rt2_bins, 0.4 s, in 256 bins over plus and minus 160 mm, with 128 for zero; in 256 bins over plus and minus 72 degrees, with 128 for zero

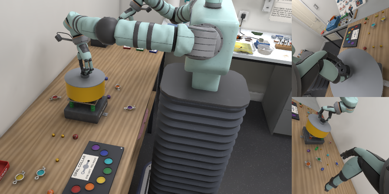R 398 -238 301, 0 0 -100, 87 50 0, 81, tips 13 -10 103, 18 89 104, 3 90 105. L 498 95 228, 9 -7 -99, 79 -60 12, 22, tips 12 -21 104, 18 -56 105, 3 -56 105. Base. Camera 99 1081 822, 10 -82 -57, -98 -17 7

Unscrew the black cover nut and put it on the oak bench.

0 128 128 128 128 128 128 0 128 128 128 128 128 128 128 128 128 128 128 128 127 128 131 232 128 129 129 128 128 128 128 128 128 128 128 128
